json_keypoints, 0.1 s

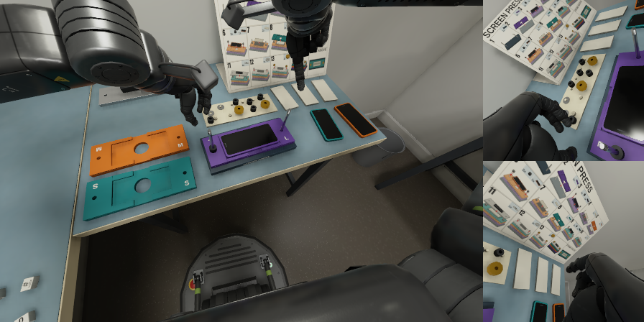R 518 -238 183, -5 -39 -92, 93 -34 10, 72, tips 15 -12 123, 15 105 124, 6 44 74, -10 40 66, -21 39 59. L 477 15 111, -1 0 -100, -86 51 1, 28, tips 15 -25 124, 24 -68 126, 6 -68 126, -10 -40 66, -22 -39 59. Base. Camera 179 -17 400, 47 -13 -87, -20 -98 5
{"right": {"points": [524.2, -190.9, 293.6, 475.5, -222.2, 178.9, 561.5, -253.6, 187.8], "thumb": [14.8, -12.3, 123.0], "index": [15.2, 105.4, 123.6], "middle": [6.3, 43.9, 74.0], "ring": [-9.8, 40.4, 65.9], "little": [-21.1, 38.8, 59.2]}, "left": {"points": [478.1, 15.1, 231.0, 456.7, 27.5, 111.2, 497.7, 3.4, 110.8], "thumb": [14.6, -25.3, 124.2], "index": [24.2, -67.7, 125.7], "middle": [6.2, -67.8, 125.7], "ring": [-9.9, -40.0, 65.8], "little": [-21.6, -39.3, 59.3]}, "base": [0.0, 0.0, 0.000]}

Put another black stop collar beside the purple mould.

{"right": {"points": [555.1, -246.5, 318.8, 506.8, -266.6, 201.6, 586.9, -309.9, 211.7], "thumb": [14.9, -12.3, 123.0], "index": [15.3, 105.2, 124.0], "middle": [6.3, 43.7, 73.3], "ring": [-9.8, 40.5, 65.9], "little": [-21.1, 39.0, 58.9]}, "left": {"points": [514.3, -35.9, 216.7, 494.1, -22.7, 96.7, 534.1, -48.6, 96.6], "thumb": [14.8, -25.6, 124.2], "index": [24.1, -68.3, 125.6], "middle": [6.2, -68.5, 125.7], "ring": [-9.9, -39.9, 65.8], "little": [-21.4, -39.4, 59.3]}, "base": [-0.2, 0.0, 0.000]}
